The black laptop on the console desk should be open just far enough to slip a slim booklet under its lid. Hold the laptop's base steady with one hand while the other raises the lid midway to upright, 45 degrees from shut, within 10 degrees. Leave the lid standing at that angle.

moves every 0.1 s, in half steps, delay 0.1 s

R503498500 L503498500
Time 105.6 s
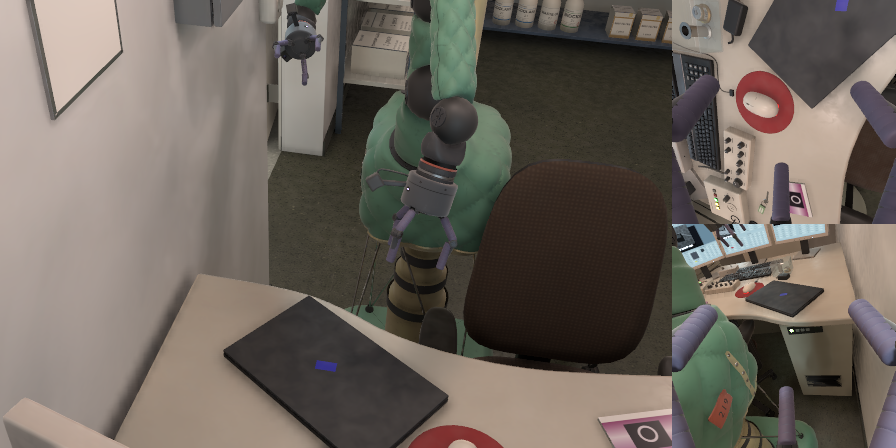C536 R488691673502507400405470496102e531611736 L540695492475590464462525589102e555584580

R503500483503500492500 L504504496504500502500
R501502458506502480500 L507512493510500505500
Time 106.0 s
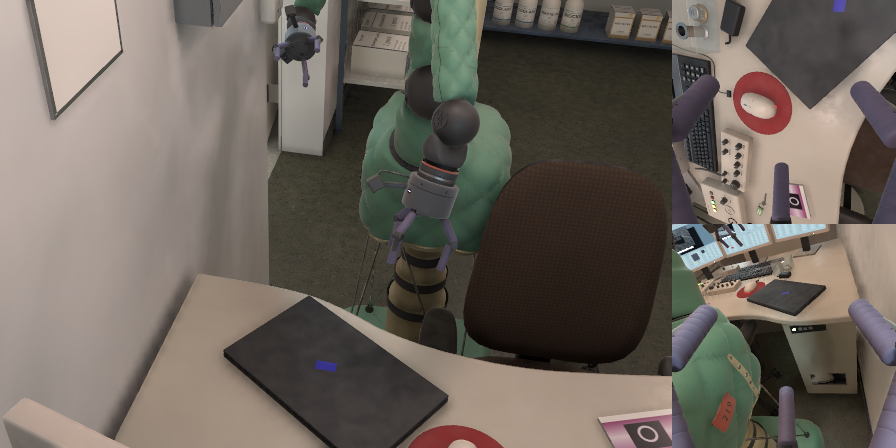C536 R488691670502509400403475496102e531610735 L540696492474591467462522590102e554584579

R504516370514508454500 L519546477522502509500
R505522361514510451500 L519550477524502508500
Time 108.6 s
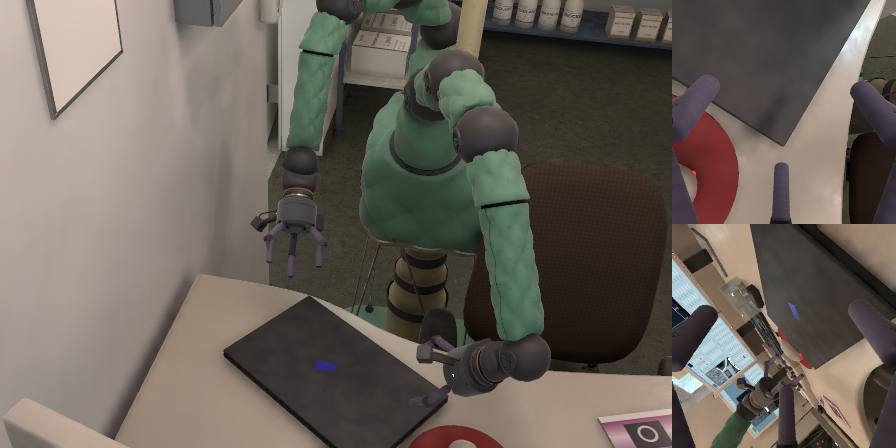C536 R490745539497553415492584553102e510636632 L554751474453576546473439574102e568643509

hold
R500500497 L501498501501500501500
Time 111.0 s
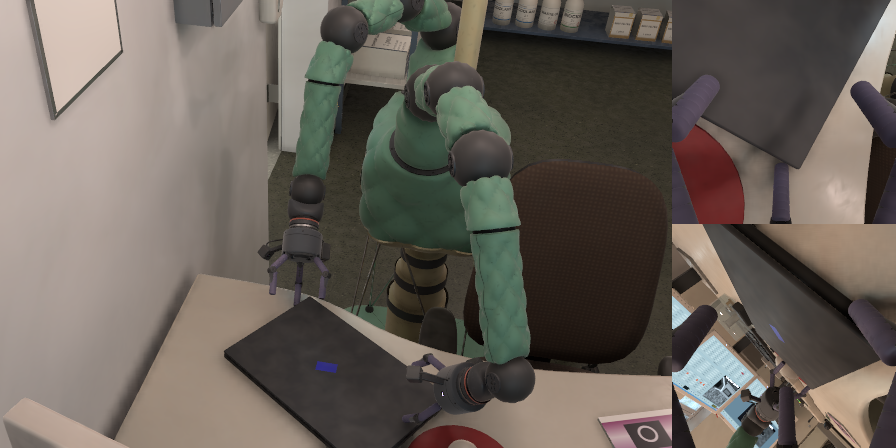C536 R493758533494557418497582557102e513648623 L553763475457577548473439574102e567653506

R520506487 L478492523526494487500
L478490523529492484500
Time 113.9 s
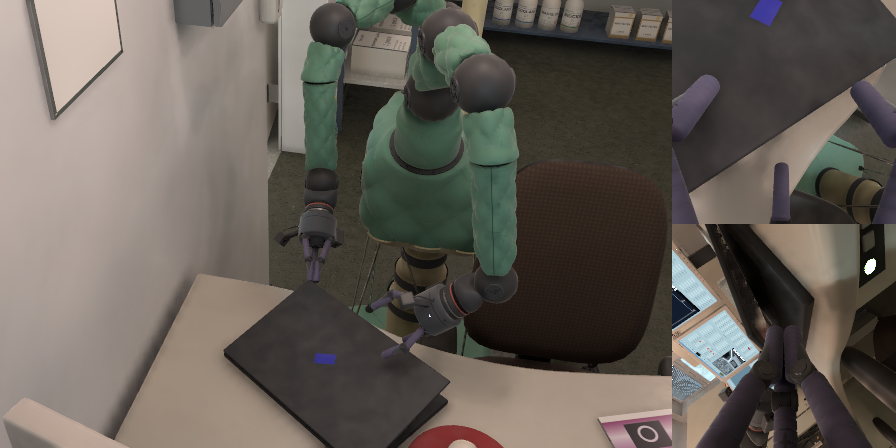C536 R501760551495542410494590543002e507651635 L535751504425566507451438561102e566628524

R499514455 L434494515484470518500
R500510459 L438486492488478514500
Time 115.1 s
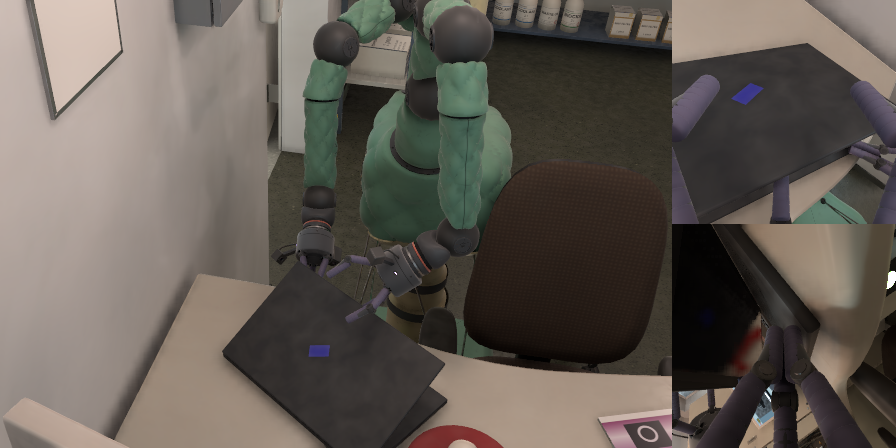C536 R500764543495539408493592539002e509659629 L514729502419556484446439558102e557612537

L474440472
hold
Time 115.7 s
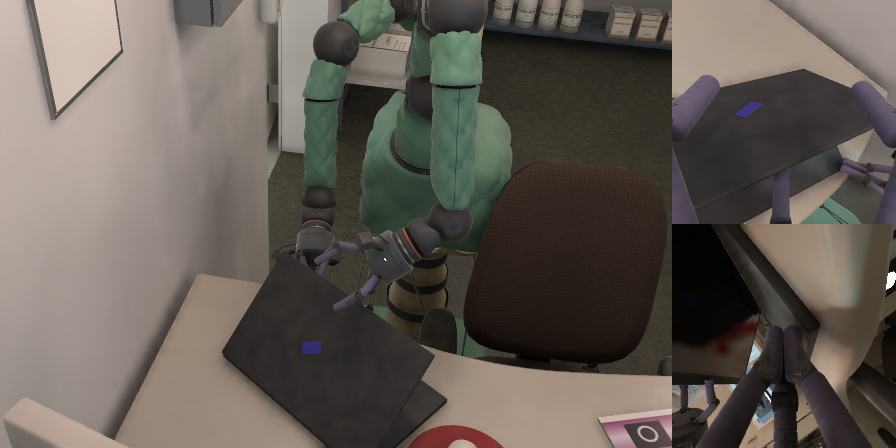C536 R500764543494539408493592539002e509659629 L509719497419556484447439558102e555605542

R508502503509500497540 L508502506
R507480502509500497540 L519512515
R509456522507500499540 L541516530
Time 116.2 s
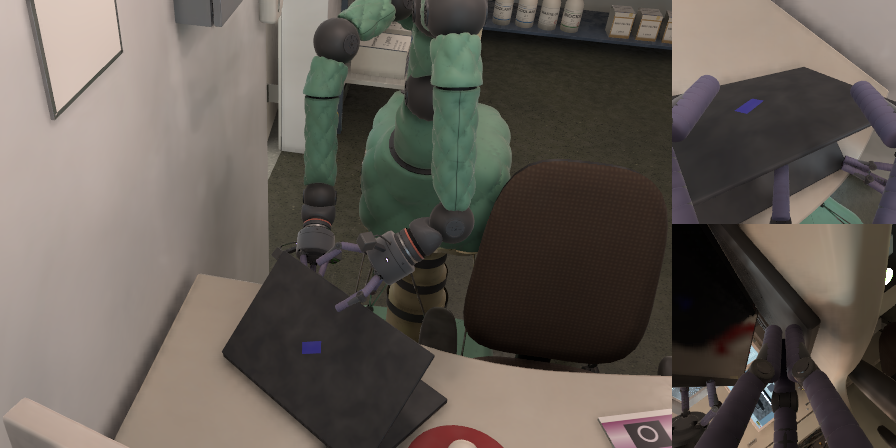C536 R500763544495542409494590542011e510655629 L511720498419556484447439558102e556605542

R508412585500500500540 L596494556
R504418578500500500540e484416559 L593488553
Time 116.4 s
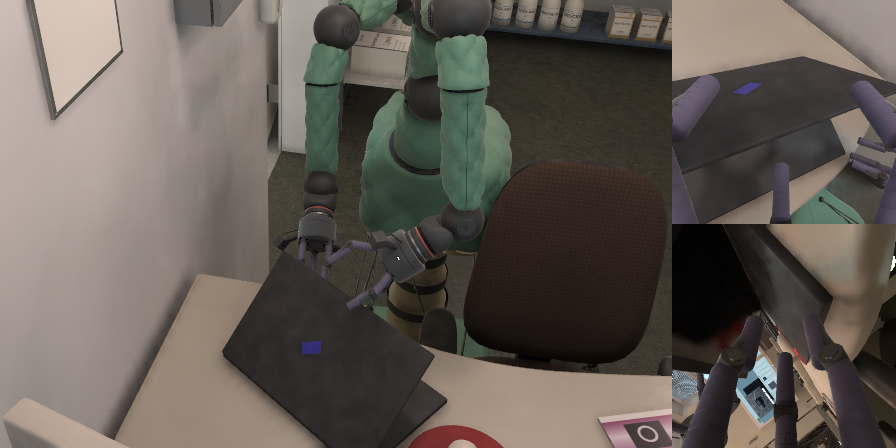C536 R501757548495542410494590543047e509648633 L517721502419556484447439558102e558605542

R506430562500500500538 L581484545
R503452538 L554486532
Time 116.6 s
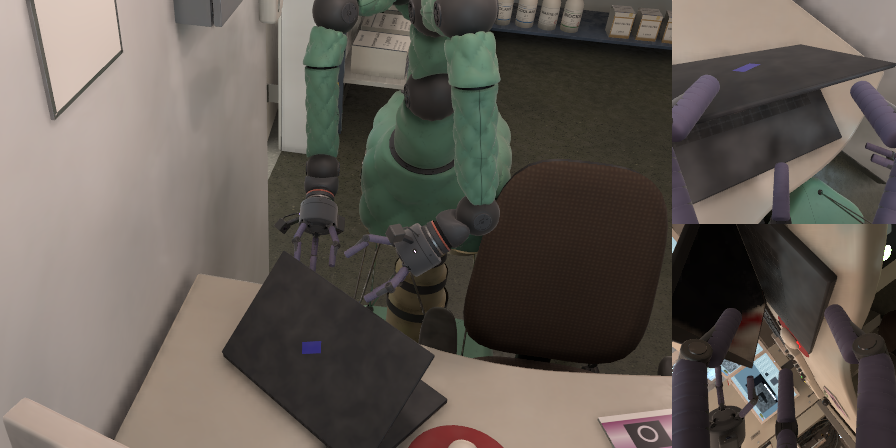C536 R501750555494543410494590543081e508641638 L525720506419556484446439558102e560605543

R504472521 L529492517
hold
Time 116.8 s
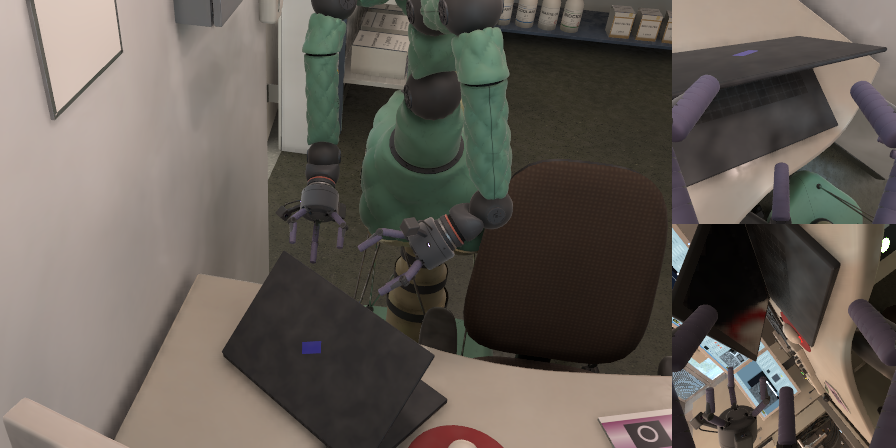C536 R501745559494543410494590543102e508636641 L530719509419556484446439558102e562604544

hold
R501496501
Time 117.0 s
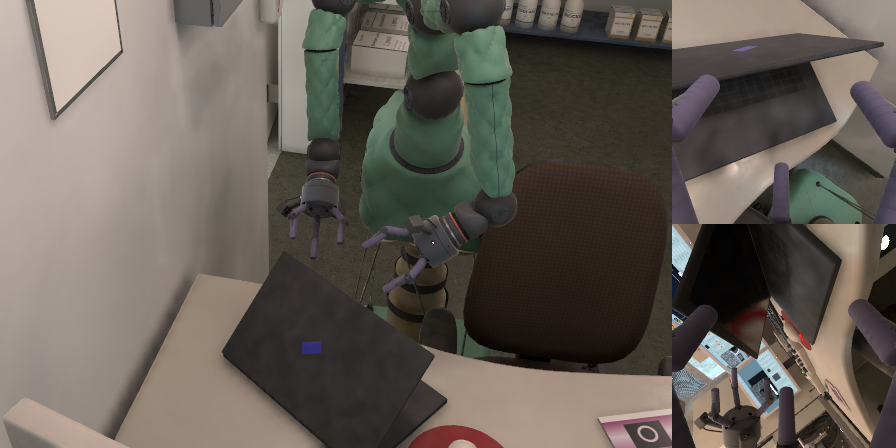C536 R501744560494543410494590543102e507635642 L531719510419556484447439558102e562603545

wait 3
L504498502
hold
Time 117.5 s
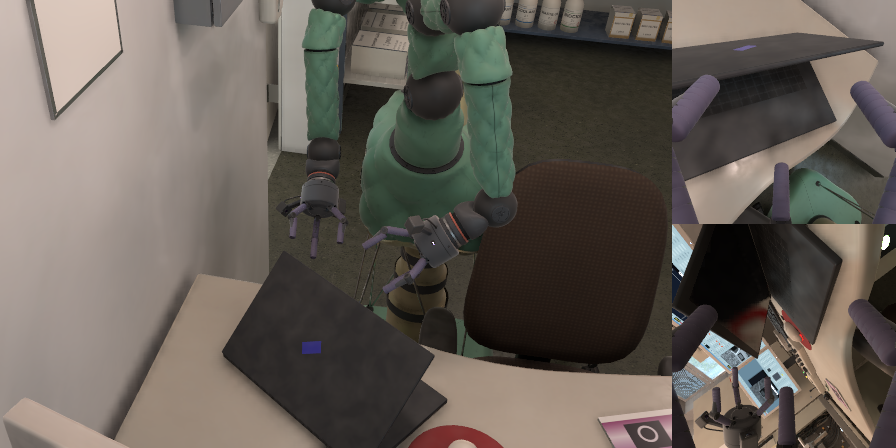C536 R501744560494543410494590543102e507635643 L531719510419556484447439558102e562603545

hold
hold
hold
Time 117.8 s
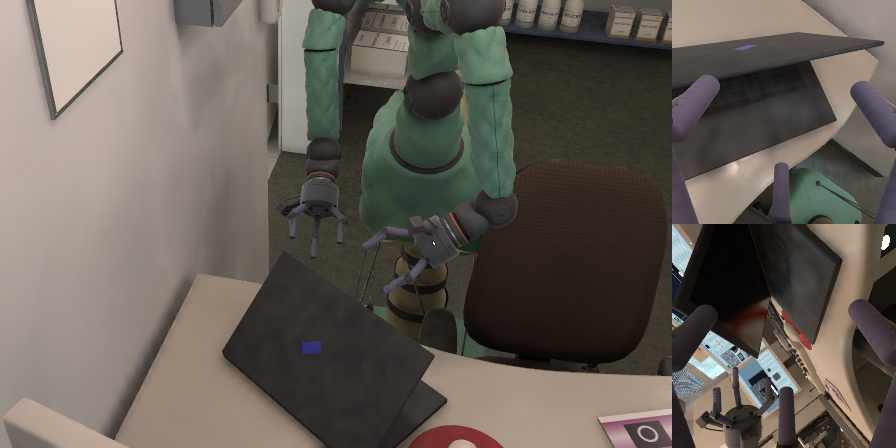C536 R501744560494543410494590543102e507635642 L532719510419556484447439558102e562603544

hold
hold
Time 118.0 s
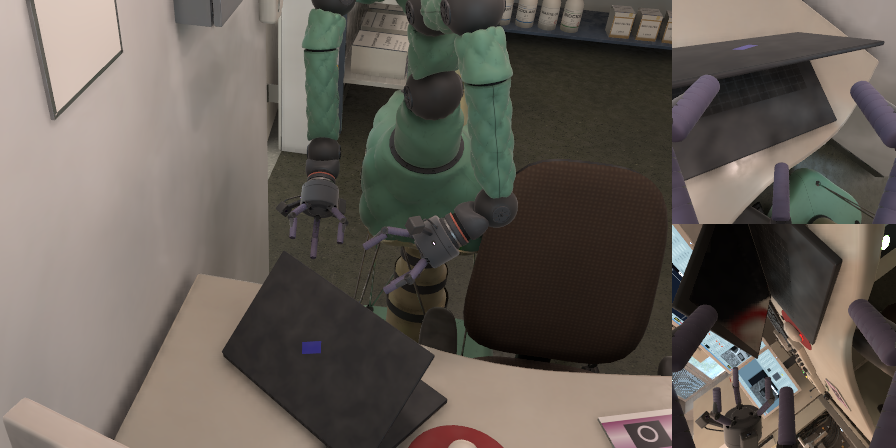C536 R501744560494543410494590543102e507635642 L532719510419556484447439558102e562603544

hold
hold
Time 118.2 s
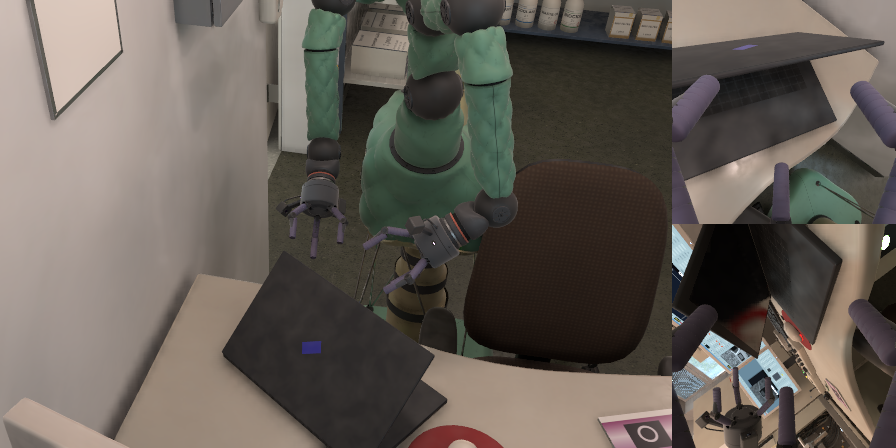C536 R501744560494543410494590543102e507635642 L532719510419556484447439558102e562603544

hold
hold
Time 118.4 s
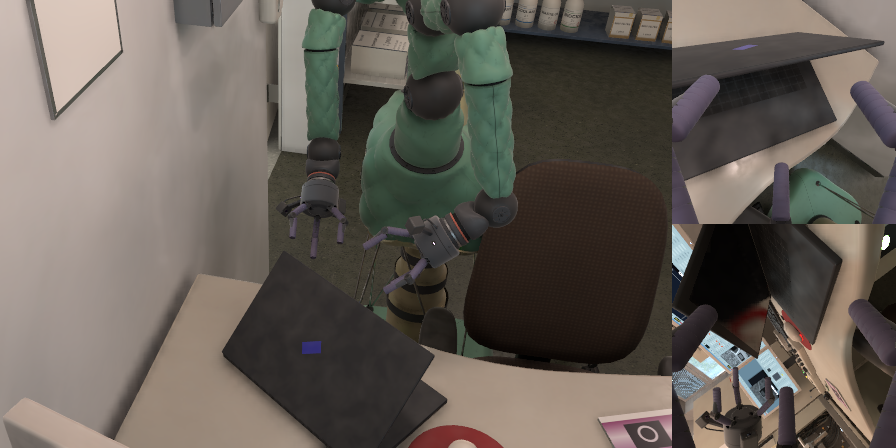C536 R501744560494543410494590543102e507635642 L532719510419556484447439558102e562603544

done
